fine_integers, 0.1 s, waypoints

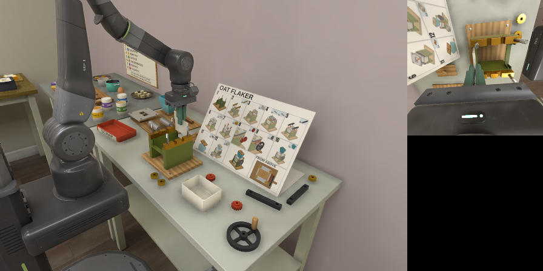R 442 -54 1020, 0 -1 -100, -100 0 0, 3. Base. Camera -84 -776 1431, 59 66 -47, 76 -66 2
44235,-5384,102019,22221,-22145,87,281,0,0,0

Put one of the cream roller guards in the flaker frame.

44235,-5384,101419,22222,-22142,89,0,-6,6,0
